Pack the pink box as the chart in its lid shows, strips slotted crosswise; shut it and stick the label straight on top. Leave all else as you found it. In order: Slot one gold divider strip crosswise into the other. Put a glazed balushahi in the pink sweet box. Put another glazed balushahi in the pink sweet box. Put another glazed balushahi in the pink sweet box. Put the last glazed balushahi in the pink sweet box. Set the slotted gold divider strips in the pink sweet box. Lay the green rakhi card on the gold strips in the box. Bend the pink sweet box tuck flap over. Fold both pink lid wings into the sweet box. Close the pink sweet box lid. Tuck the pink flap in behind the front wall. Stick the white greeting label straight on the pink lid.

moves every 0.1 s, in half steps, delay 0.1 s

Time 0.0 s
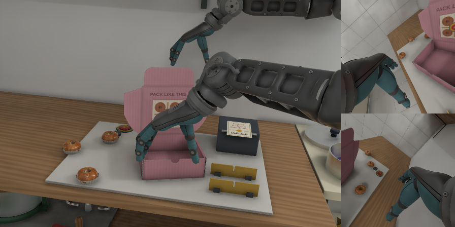C522 R521566529500600500401500516096t515488623i521606624m504606625r487607622e635508526 L505591418501600500599499485096t515512623i521394624m504394625r487393622e574523336

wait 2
Li501500500r500511501
Li502500500m501500500r500542494
Lm502500500r502564467
Li502500500r503552448
Lr503525455
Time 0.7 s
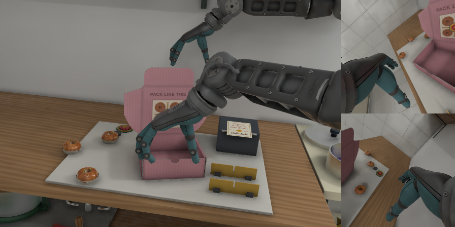C522 R521566529500600499401500516096t515488623i521606624m504606625r487607622e635508526 L505591418501600500599499485096t515512623i523395624m505394625r488436614e574523336

Lr501504475
hold
Lr500499496
hold
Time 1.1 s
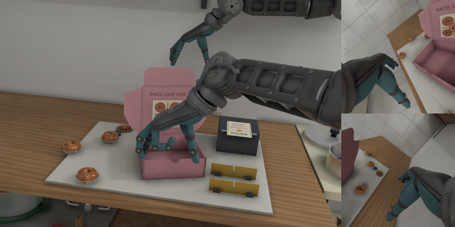C522 R521566529500600499401500516096t515488623i521606624m504606625r487607622e635508526 L505591418501600500599499485096t515512623i524395624m506394625r490460568e574523336

Ri501500500r500489501
Ri502500500m501500500r500458494
Rm502500500r502436467
Rm502500500r503448447
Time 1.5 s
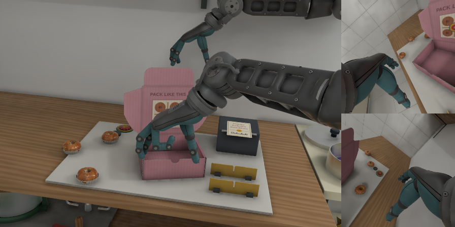C522 R521566529500600499401500516096t515488623i522605624m504606625r487579621e635508526 L505591418501600500599499485096t515512623i524395624m506394625r490459566e574523336

Ri501500500r502476456
Rr501496478
Rr500499493
Rt500501500i500499500m500499500r500500495 Lt500499500i500501500m500501500
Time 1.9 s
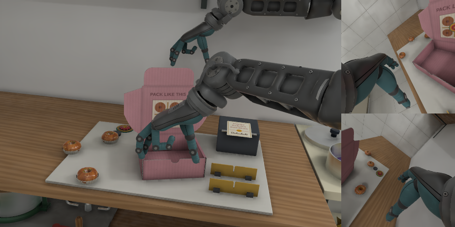C522 R521566529500600499401500516096t515488623i524605624m506606625r490540571e635508526 L505591418501600500599499485096t515512623i524395624m506394625r490459566e574523336

R521500474t500512501i500485501m500488500r500501496 L526500490503502499500t500488501i500515501m500512500
R554500435504498500500i500485501 L568498476507506499500
R584504402505496498500t500514501i500487500m500488500 L603502461508510497500t500486501i500513500m500512500
R589504396505496498500t500512500i500489500m500488500 L613502459511510496500t500488500i500511500m500512500e559488419
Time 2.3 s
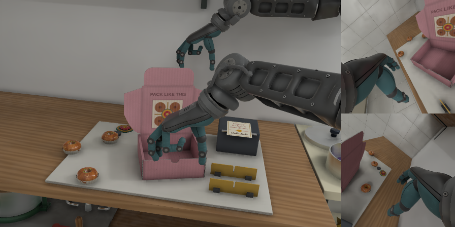C522 R528566520500600501401500515080t515499624i524591625m506596625r490540566e640508524 L514591415501600503598499482080t515501624i524409625m506405625r490459566e577523332

R585500400506496501500t500513500i500488500m500488500 L608498466511510496500t500487500i500512500m500512500
R584500398506496501500t500513500i500488500m500488500 L607498463511510496500t500487500i500512500m500512500
R587504397505496498500t500512500i500488500m500488500 L610500462511510496500t500488500i500512500m500512500
R586506399505496498500t500510500i500495500m500488500 L607500463511510496500t500490500i500505500m500512500e553466432
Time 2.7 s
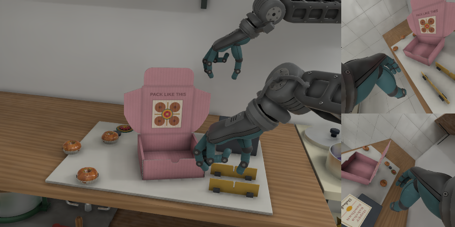C522 R546566499500600505401500512051t515514624i524578625m506582625r490540566e656509514 L537590407504599510597498475051t515486624i524422625m506419625r490459566e590520316

R586510399504496500500t500508500i500495500m500495500 L607498463511510496500t500492500i500505500m500505500e547462436
R587514397504496500500t500502500i500497500m500495500 L607498463511510496500t500498500i500503500m501505500e548458438
R586520399505496498500t500503500 L609500464511510496500t500497500e548456443
R585526400505496498500t501509498i500495499m500493498r500500499 L609500464511510496500t501491498i499505499m500507498r500500499e546452448
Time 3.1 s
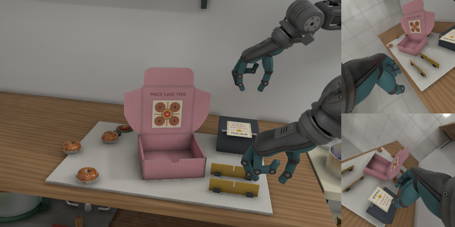C522 R563568478501600509400500510035t515522624i524571625m506572625r490540566e672505499 L559590400508598517595498468035t515478624i524429625m506428625r490459566e600513302

R584530402506496501500t500501500i500499500m500499500r500499500 L607500463510510498500t500499500i500501500m500501500r500501500e544450452
R585534400506496501500t500499500r500500501e554454421 L607500463510510498500t500501500e541450457
R583534399505496498500r500500501e533464460 L607500463511510496500e540452461
R582534401505494498500i500501500e514482504 L607500463511508496500i500499500e538452465
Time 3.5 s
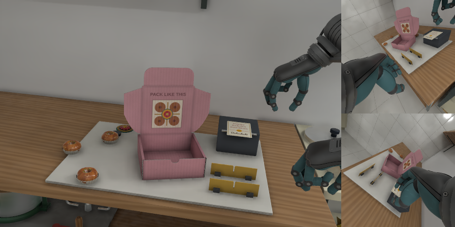C522 R581574458501599513400500507031t515524624i524569625m506570625r490540566e684497481 L581590392511597523592499461031t515476624i524431625m506430625r490460566e609503292

R583534404504494500500e497498531 L607500463512508497500r500499500
R583534404504496500500e483516538 L609500464511510496500
R561524429504498500500e479522528 L580500473508508497500
R528512467e487514514 L539500487
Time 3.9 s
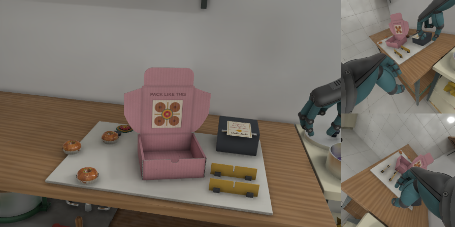C522 R598581438501599517400500504032t515523624i524570625m506570625r490540567e685495484 L604589385515594530589500455032t515477624i524430625m507430625r490460566e617493286

hold
hold
hold
hold
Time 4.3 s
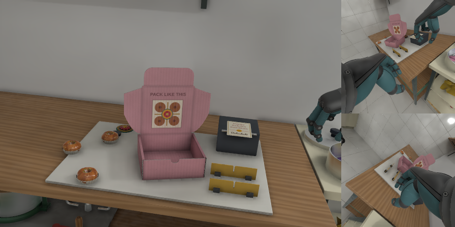C522 R599582436501598517400500504032t515523624i524570625m506570625r490540567e683497486 L606589384515594531589500454032t515477624i524430625m507430625r490459566e619491285

hold
R497500501
hold
hold
hold
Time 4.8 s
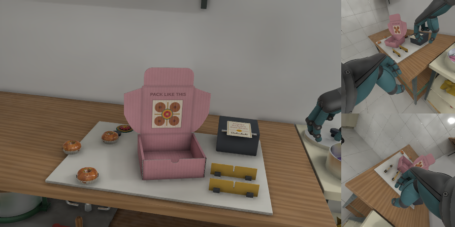C522 R599582436501598517400500504032t515523624i524570625m506570625r490540567e683497486 L606589384516594531589500454032t515477624i524430625m507430625r490459566e619491285

hold
B501500496
B503500490
R500500500 B506500483
B508500477
B510500470
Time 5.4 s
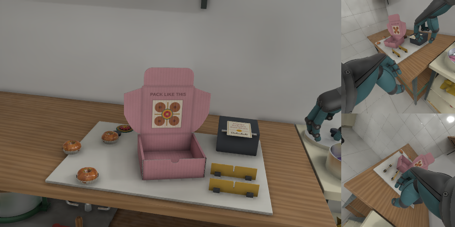C522 R599582437501598517400500507032t515523624i524570625m506570625r490540567e684497485 L604589385516594530588500452032t515477624i524430625m507430625r490459566e614491285

B512501463
B515501457
B518501451
B520502445
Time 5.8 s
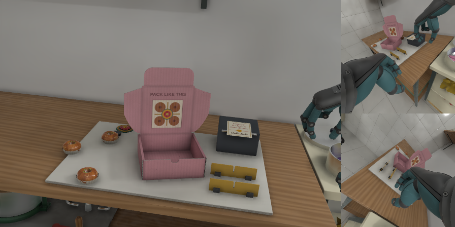C522 R597582439503599517401500516032t515523624i524570625m506570625r490540567e686497478 L597589387519594528583500444032t515477624i524430625m507430625r490459566e597491287

B522504440
B525506435
B527507430
B529509426
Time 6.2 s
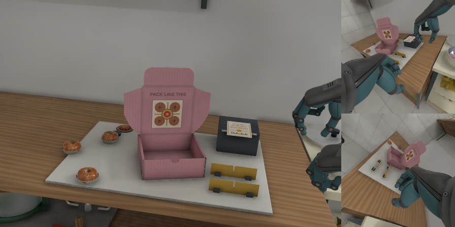C522 R592582443506599516406500533032t515523624i524570625m506570625r490540567e687497467 L584589392524594525572500431032t515477624i524430625m507430625r490459566e567491293

B531511423
B533514420
B534516416
B534519414
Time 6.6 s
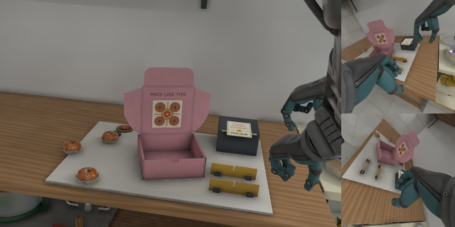C522 R586582447509599515415500553032t515523624i524570625m506570625r490540567e684497450 L566589399528594519555500417032t515477624i524430625m507430625r490459566e528491306

B534522412
B533525411
B532527410
B530529410
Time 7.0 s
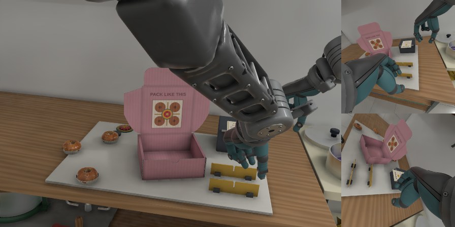C522 R578582450513599512431500572032t515523624i524570625m506570625r490540567e673497428 L547589408532594511533500405032t515477624i524430625m507430625r490459566e487491328

B528531411
B526532411
B523533413
B520533415
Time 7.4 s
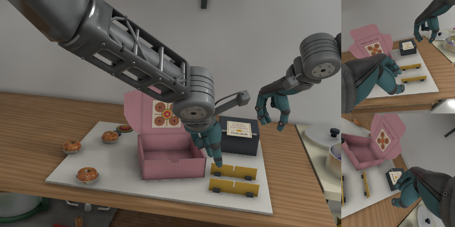C522 R569582451515599508452500587032t515523624i524570625m506570625r490540567e655497406 L528589419534594503507500400032t515477624i524430625m507430625r490459566e450491356

B517532417
B514531420
B511530423
B509529427
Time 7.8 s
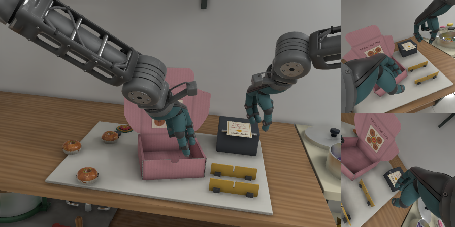C522 R561582451517599504474500596032t515523624i524570625m506570625r490540567e634497386 L513589429534594495483500401032t515477624i524430625m507430625r490459566e422491386

B507527431
B505524437
B503522442
B502519447
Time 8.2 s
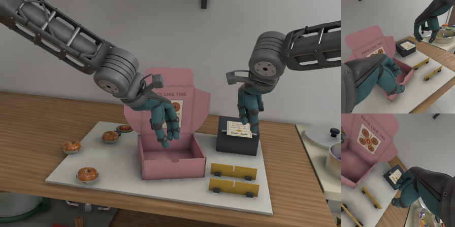C522 R554582448517599501494500600032t515523624i524570625m506570625r490540567e613497370 L503589436532594488464500407032t515477624i524430625m507430625r490459566e406491413

B501517452
B500514459
B500512465
B500509472
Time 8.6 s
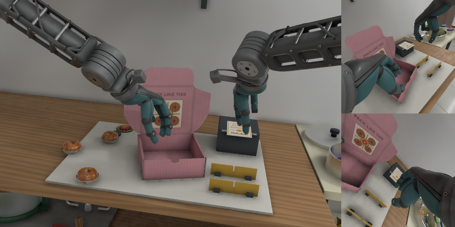C522 R550582446517598498508500600032t515523624i524570625m506570625r490540567e597497360 L498589441530594483451500413032t515477624i524430625m507430625r490459566e398491432

B500505478
B500502485
B500500492
hold
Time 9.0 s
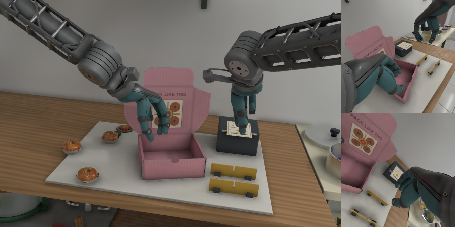C522 R549582445517598497514500599032t515523624i524570625m506570625r490540567e590497356 L497589443529594481446500416032t515477624i524430625m507430625r490459566e396491441

hold
hold
hold
R485542504499500488500t500505500i500495500m500495500
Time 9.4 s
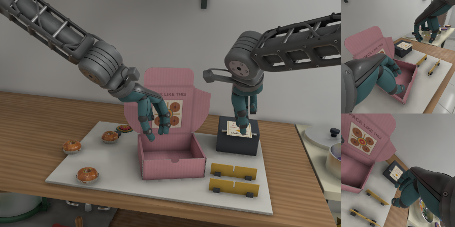C522 R549582445517598497515500599032t515523624i524570625m506570625r490540567e590497356 L497589443529594481445500416032t515477624i524430625m507430625r490459566e397491441

R472586509497502477500e439552542
R458604514496502474500t500501500i501500500m500499500e448574571
R466592513496502476500t501510498i499496499m500495498r500500498e475576583
R483562508497502483500t500499500i500499500m500499500r500500499e489552563
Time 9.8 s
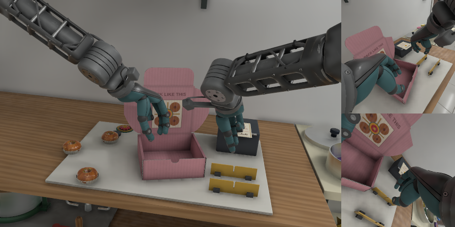C522 R543598446531595495516500599025t515527624i524567625m506567625r490540567e582506364 L496589443529594481445500416032t515477624i524430625m507430625r490459566e397491441

R492532503500500491500t501510498i499494499m500494498r500500498
R496510498499500497500t501517495i499490498m500491497r500500497
Rt499498501i500501501m500501501r500500501
Rt499492502i501504501
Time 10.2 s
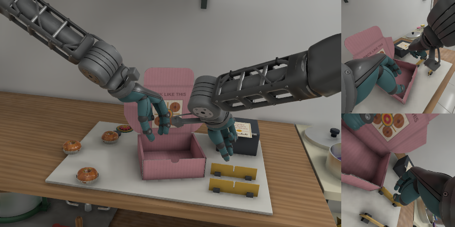C522 R542604447537593494516500599004t516540621i523559624m506559623r490540564e580513372 L497589443529594481445500416032t515477624i524430625m507430625r490459566e397491441

hold
hold
Ri500501500
R503508497500498500500
R511522494500492500500
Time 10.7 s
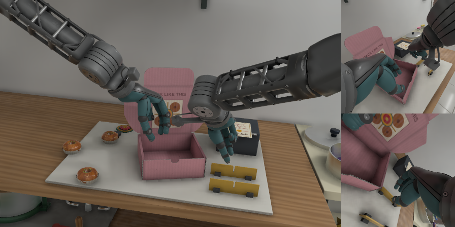C522 R542604447537593494516500599021t515529624i524565625m506565626r490540566e580513372 L497589443529594481445500416032t515477624i524430625m507430625r490459566e397491441

R513534495500492500500
R508540497
R500532500
R497516501
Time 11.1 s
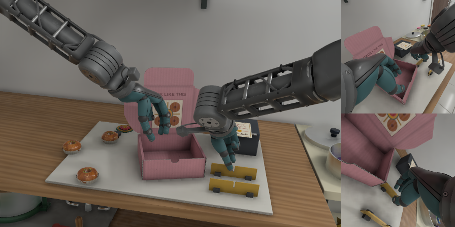C522 R544610446537593495512500599022t515528624i524565625m506565626r490540566e581515374 L497589443529594481445500416032t515477624i524430625m507430625r490459566e397491441

R500504500
hold
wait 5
R498500499t500505500i500495500m500494500
hold
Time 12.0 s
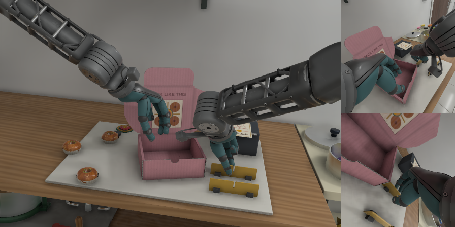C522 R544612446537593495512500599022t515528624i524565625m506565626r490540566e581515375 L497589443529594481445500416032t515477624i524430625m507430625r490459566e397491441

Ri500495500m500494499
Rt500504500i500495500m500494499
Rt500504500i500495500m500495500
Rt500504500i500495500m500496500
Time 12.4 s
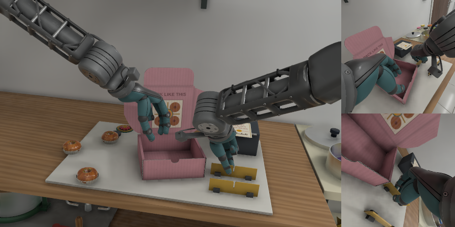C522 R544612446537593495512500599010t515534624i524560625m506558625r490540566e581515375 L497589443529594481445500416032t515477624i524430625m507430625r490459566e397491441

Rt500504500i500494500m500495500
Rt500504500i500497500m500501500
Rt500504500i500500499m500501500
Rt500504500
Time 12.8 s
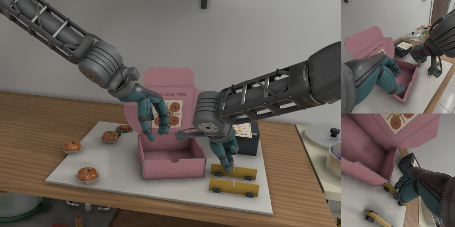C522 R544612446537593496512500599001t515538624i524555626m506554626r490540566e581515375 L497589443529594481445500416032t515477624i524430625m507430625r490459566e397491441

Rt500502499i499496499m500498499
Rt500505498i499493499m500495498r500500498
Rt501509496i498490497m500493497r500500497
Rt501510496i498491497
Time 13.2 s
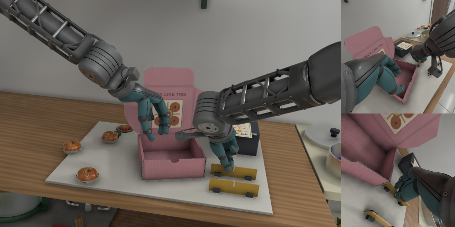C522 R544612446537593495512500599000t515540624i524555626m506555625r490540566e581515375 L497589443529594481445500416032t515477624i524430625m507430625r490459566e397491441

Rr500500497
R500484496t500508497i498494498m500497499r500500497 Lt500497500i500501500m500502500
R499456493t500506498 Lt500494499i500503499m500503499r500500497
R503440488500498509500r500500497 Lt500498500i500501500m500502500r500500499
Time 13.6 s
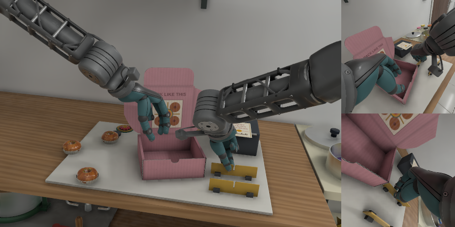C522 R544610446537593496512500599000t515540624i524554626m507553625r490540561e581515374 L497589443529594481445500416030t515476624i524430625m507431625r490459566e397491441

R508440488503498523500t500505498i499495498m499498499 Lt500501500m500499500r500501500
R512456492502500525500i500496499r500501497 Lr500500502e501498487
R506476496501500516500i500497499 Lm500499500e503494464
R500494500t501505499r500502499 Le506488443
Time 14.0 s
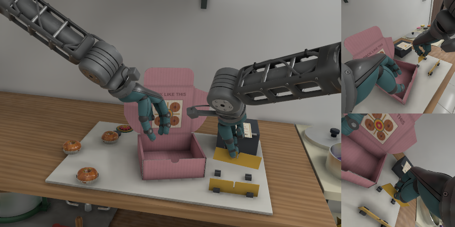C522 R545599444525597497512501599000t515540624i524553626m506554625r490541558e589509367 L497589443529594481445500416029t515475624i524431625m507431625r490460566e397490441

Le510486434
Le514486431
Le517486433
Rr500500501 Le521486435
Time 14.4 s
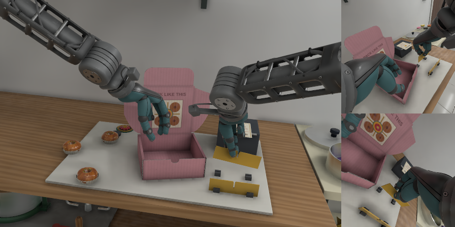C522 R545599444524597497512500599000t515540624i524553626m506554625r490542558e590509366 L497589443529594481445500416030t515475624i524431625m507431625r490459566e398488428

Le524486438
Le523488445
Le524490452
L499500502e523490455
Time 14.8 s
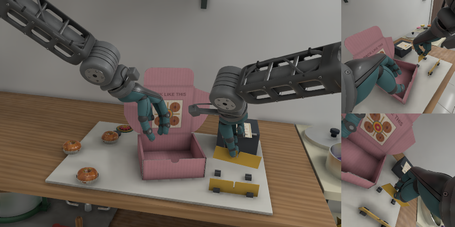C522 R544599444524597497512500599000t515540624i524553626m506554625r490542559e590508366 L497589443529594481445500416030t515475624i524431625m507431625r490459566e403485416

Le522492462
Le519494467
Le519494473
hold
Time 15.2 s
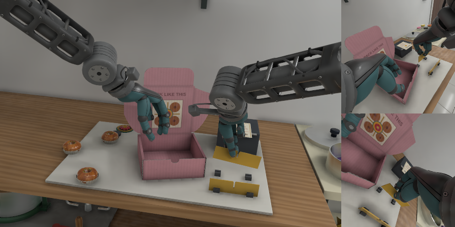C522 R544599444524597497512500599000t515540624i524553626m506554625r490542559e590509366 L497589443529594481445500416030t515475624i524431625m507431625r490459566e407484408

Le516496479
hold
R505492498501500516500 L515502500498494490500
R514484498503500537500 L532506502494488480500
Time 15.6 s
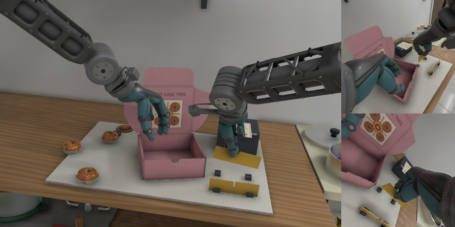C522 R544599444523597497512500599000t515540624i524553626m506554625r490542559e590509366 L497589443529594481445500416030t515475624i524431625m507431625r490459566e410483404

R526478496505498553500 L548510502489482471500
R526476496507498558500 L552510502489482466500
R523476497507498558500 L549512503491482467500
R521478497505498557500 L548512500490482469500
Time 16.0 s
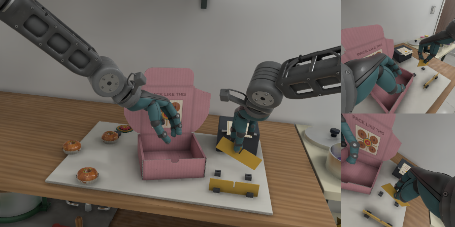C522 R547595444486599501511501599000t515540624i524553626m506554625r490542559e607502364 L507591444550584480456504410030t515475624i524431625m507431625r490459566e414488403

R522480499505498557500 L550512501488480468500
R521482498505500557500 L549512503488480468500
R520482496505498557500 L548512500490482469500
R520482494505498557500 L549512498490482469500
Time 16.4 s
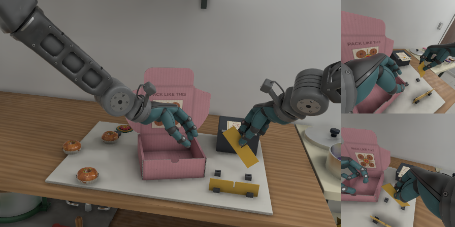C522 R550590443449586504510501600000t515540624i524553626m506554625r490542559e621495365 L518593444570569482470505405030t515475624i524431625m507431625r490459566e422495402

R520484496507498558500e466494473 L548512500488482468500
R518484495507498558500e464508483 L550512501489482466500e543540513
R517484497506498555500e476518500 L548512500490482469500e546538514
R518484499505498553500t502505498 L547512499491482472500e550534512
